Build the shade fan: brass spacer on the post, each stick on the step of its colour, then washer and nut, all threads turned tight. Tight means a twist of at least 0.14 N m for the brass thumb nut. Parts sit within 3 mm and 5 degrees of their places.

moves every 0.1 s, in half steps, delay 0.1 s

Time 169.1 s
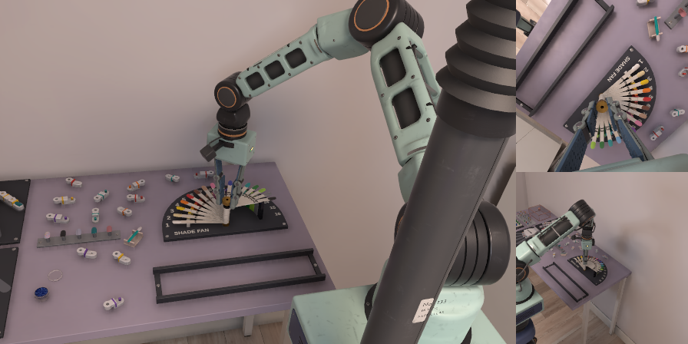C535 R497688484500600500410500544023e555564445

R500502500500618500500
R500502500500618500500
R502502500498616500500
R502502500498618498500
R502502500500616498500
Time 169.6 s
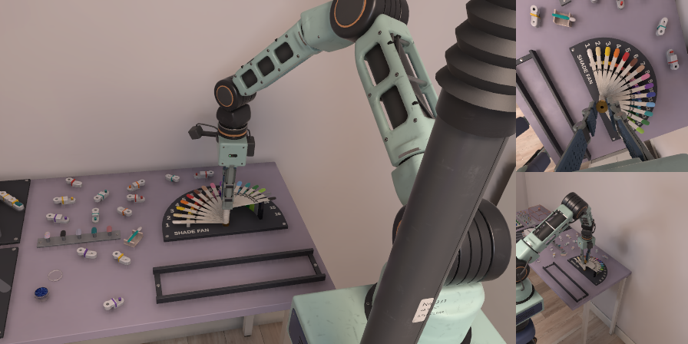C535 R497688484499600500510500599022e544558440

R502502498500616498500
R502502498500616498500
R502502498498618498500
R502502498498616500500
R502502498500616500500
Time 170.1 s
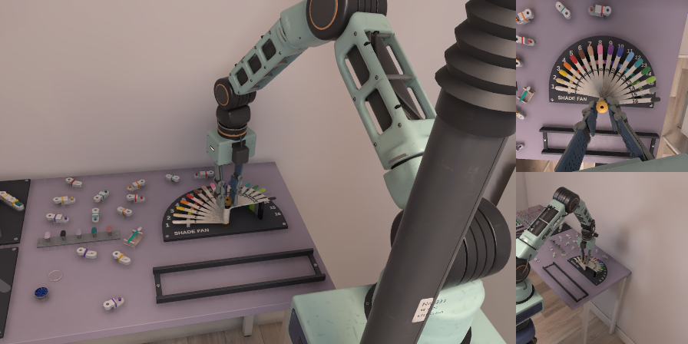C535 R497688484499600500593501536022e534556434

R500502498500618498500
R500502498498616498500e468500482
R500502498500614500500
R500502498500616500500
R500502498500618498500
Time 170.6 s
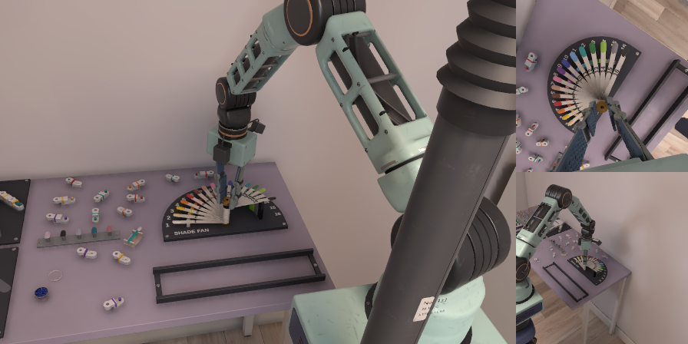C535 R497688484499600500574501433022e525556428

R500502498500616498500
R500502500500618500500
R500502500500616500500
R500502500500616500500
R500502500498616500500
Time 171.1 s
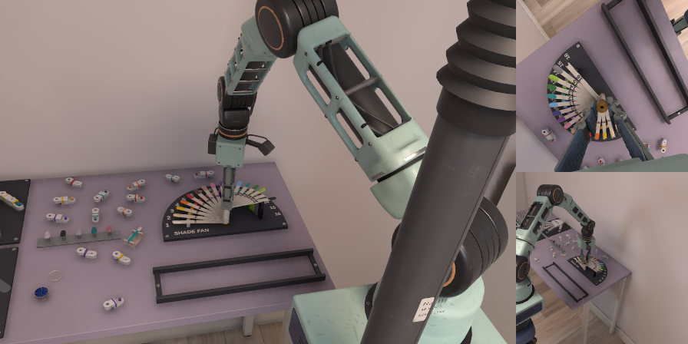C535 R497688484500600500473500404022e515558422

R500502500498616498500
R500502502500616498500
R500502502500608498500
R500500502500568500500
hold
